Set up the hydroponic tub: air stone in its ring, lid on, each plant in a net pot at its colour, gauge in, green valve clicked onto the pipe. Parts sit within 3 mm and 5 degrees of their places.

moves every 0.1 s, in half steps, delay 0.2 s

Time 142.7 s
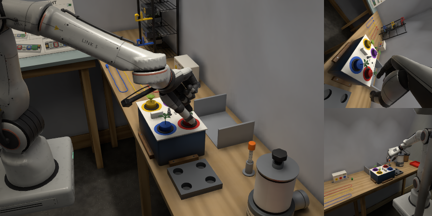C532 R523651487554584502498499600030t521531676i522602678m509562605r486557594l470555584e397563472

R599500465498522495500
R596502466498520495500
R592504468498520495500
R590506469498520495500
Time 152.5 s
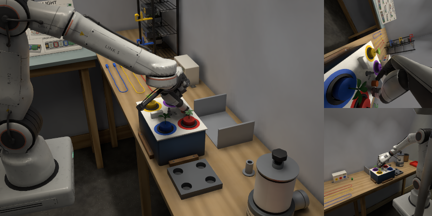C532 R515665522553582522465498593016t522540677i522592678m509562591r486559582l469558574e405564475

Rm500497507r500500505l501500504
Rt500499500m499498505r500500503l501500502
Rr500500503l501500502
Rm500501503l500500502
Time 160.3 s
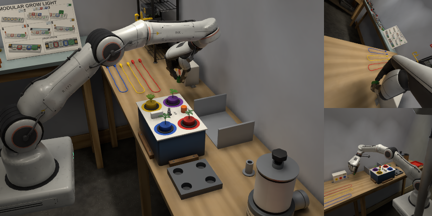C532 R514673599511596524418495556000t530552676i522586678m509562593r486558583l470558575e452605515

R489414437499518502500t497541481i506458479m500502498r499502499l500501499
R487422432499520502500t498545477i506453475r500502499
R485436419499522502500i509455476r500502499
R481454410500526500500t498545477
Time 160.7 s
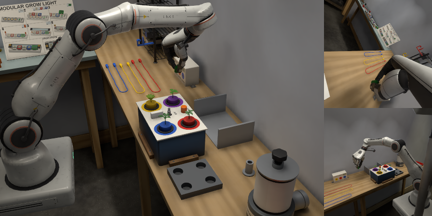C532 R512652583514596523428494569000t531553676i522586678m509564589r486560580l469559572e439584501

R480472403500530500500t497544478i509454476
R480486398497532501500
R481496396497532501500
R480500398500530500500
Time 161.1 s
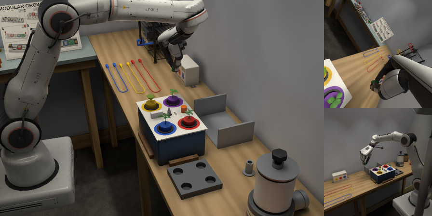C532 R508646562519596519445494584000t531554676i522586678m509564589r486561579l469559572e424571488

R480500398500530500500t496544478
R480502398497532501500
R480504398497530501500
R482506404497528501500t496544478i510453475
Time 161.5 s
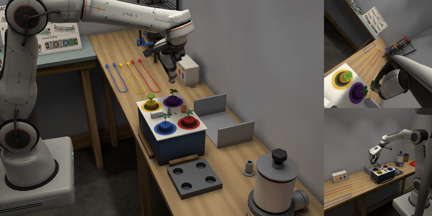C532 R505646543522596516464493593000t530554676i522586678m509564589r486561579l469559572e412566480

R483506413497526501500
R487510432496520500500t495544478
R492516452496514500500
R496524475497508501500
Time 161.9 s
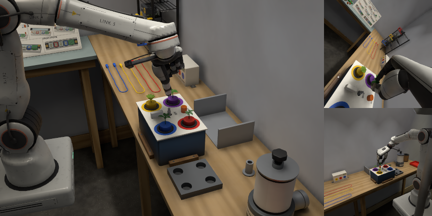C532 R502648522525596511485493599000t528554676i522587678m509564589r486561579l469559572e398563475

R499530490
R499526497t504541480i509453476
Rt504534485i508459481m500501499r499501498l500501499
Rt504527489i506466485m500501497r499501497l500501498
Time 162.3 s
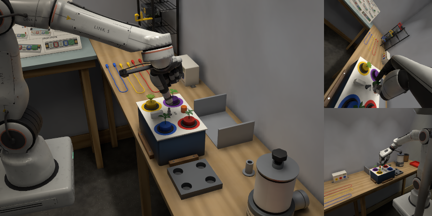C532 R501654517525597508490494599000t519554675i522587678m509564589r486561579l469559572e395562474

Rt504521492i504473489l500501498
Rt505519494i502477492m500500499r500501499
Rt509519494i499479492m500499501r500501501l501499501
R500500500t511522493i502480493m500499502r500500501
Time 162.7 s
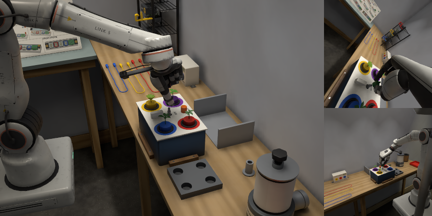C532 R501655517525597508490495599001t514552675i525584677m510565586r485561577l468561570e396562474

hold
R500500500
hold
Rt505525491i503478492m500500501r500500501l501500501
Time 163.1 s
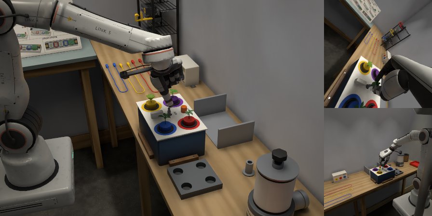C532 R501655518525597508490495599003t520550676i523585677m510564588r486561578l468560571e396563474

R498500499
hold
Rt504523492i503480492
hold
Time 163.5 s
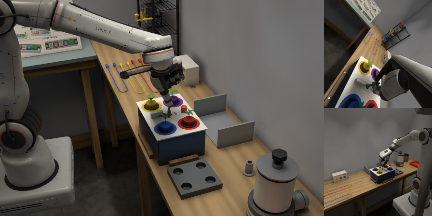C532 R501655518525597508489495599003t521550676i523585677m510564588r486561579l469560572e396563474

hold
R498504499495500497500
R496508500491500495500
R496510500
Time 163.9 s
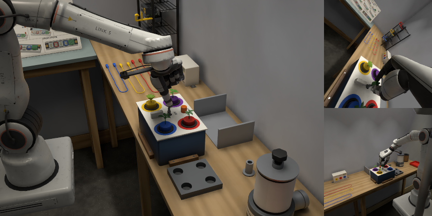C532 R502655518525597507490495599003t522550676i524585677m510564589r486561579l469560572e396563474

R496510498i502480493
R499512497t504523492
R498512499
R496514498498500499500
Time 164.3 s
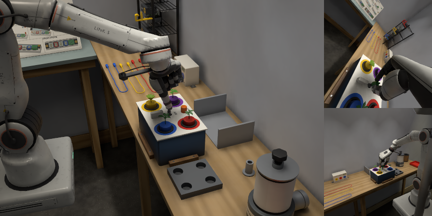C532 R501658517527596504489499599003t522550676i523585677m510564589r486561579l469560572e395562474

R495518497t505528490i504475491
R495520497500500500500t506532487i505470488
R495522497t507537485i506466485
R495520497t508541481i508461481
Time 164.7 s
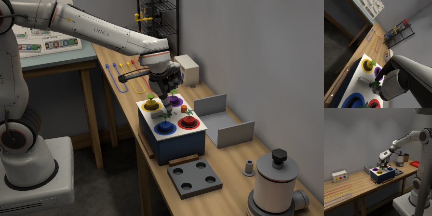C532 R501659517528596504490499599002t521551676i523585677m510564589r486561579l469560572e395562474

R496512498t509545478i509457478
R500506500t509547477i509455477
R504500500
hold
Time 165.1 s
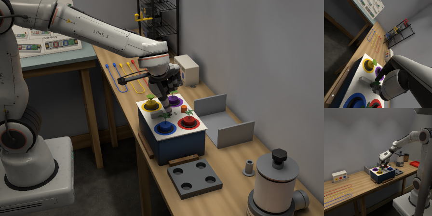C532 R501661517528596504490499599001t521552676i522585677m510564589r486561579l469560572e395562474

R500500500
hold
hold
Rt507541481i507460481r500501499
Rt507538483i507463483
